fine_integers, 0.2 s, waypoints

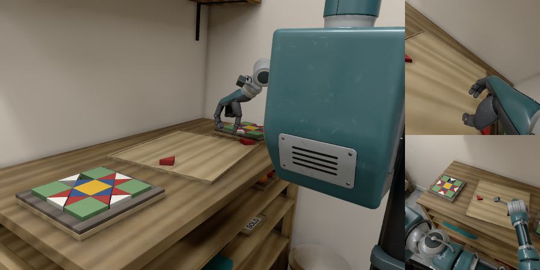R 498 -328 93, 3 0 -100, 100 6 3, 44, tips 15 17 125, 24 77 125, 6 76 126, -9 41 66, -21 39 60. Base. Camera -108 494 330, 64 -73 -26, -74 -67 5
49792,-32783,9344,21423,22678,386,4425,1524,1704,12458,2382,7655,12537,616,7605,12564,-949,4066,6606,-2105,3865,5958,0,0,0

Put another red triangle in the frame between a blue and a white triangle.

49744,-38680,8023,22780,21191,369,4409,1481,1644,12456,2384,7639,12536,619,7598,12568,-951,4072,6607,-2084,3859,5961,-5,1,2
